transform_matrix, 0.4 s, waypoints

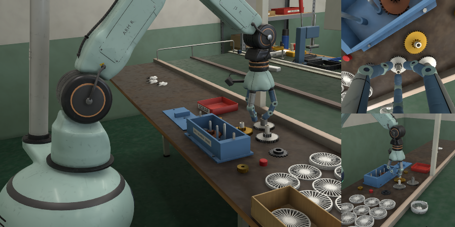R 490 -92 85, 0 0 -100, 96 27 0, 28, tips 0 -22 147, 19 11 147, -19 11 147. Camera -306 -776 466, 53 78 -33, 82 -58 -7
matrix: -0.273 0.962 0.002 0.490 0.962 0.273 0.002 -0.092 0.001 0.002 -1.000 0.085; gripper: 0.028; thumb: 0.000 -0.022 0.147; index: 0.019 0.011 0.147; middle: -0.019 0.011 0.147

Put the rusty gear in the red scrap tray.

matrix: -0.266 0.964 0.002 0.379 0.964 0.266 0.002 0.007 0.001 0.002 -1.000 0.105
